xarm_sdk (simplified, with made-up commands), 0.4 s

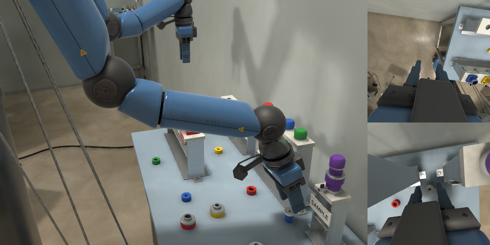R 574 -296 60, 34 2 -94, 4 -100 0, 40. L 506 411 225, 0 0 -100, -7 -100 1, 40. Base. Camera 192 -887 584, 20 88 -43, 97 -24 -4
right.set_servo_cartesian([574.1, -295.9, 60.1, -179.8, -20.2, 2.1])
right.set_gripper_position(364)
left.set_servo_cartesian([505.7, 410.8, 225.5, 179.7, 0.2, -4.0])
left.set_gripper_position(363)
base.move(0.0, 0.0, 0.0)

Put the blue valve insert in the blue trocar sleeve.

right.set_servo_cartesian([573.6, -295.1, 39.0, -180.2, -20.5, 2.8])
right.set_gripper_position(3)
left.set_servo_cartesian([505.5, 411.0, 225.5, 179.7, 0.2, -4.0])
base.move(0.3, 0.2, 0.0)
